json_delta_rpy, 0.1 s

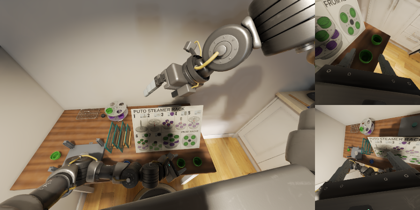R 394 -79 1301, 39 50 -77, 27 -87 -42, 110. L 268 -164 890, 23 -79 -57, -96 -28 0, 68. Base. Camera 128 -14 1536, 67 -12 -73, -18 -98 0

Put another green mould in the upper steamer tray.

{"left": {"position": {"x": 0.5, "y": -2.2, "z": -3.2}, "rotation": {"roll": 0.0, "pitch": 0.0, "yaw": -0.3}}}
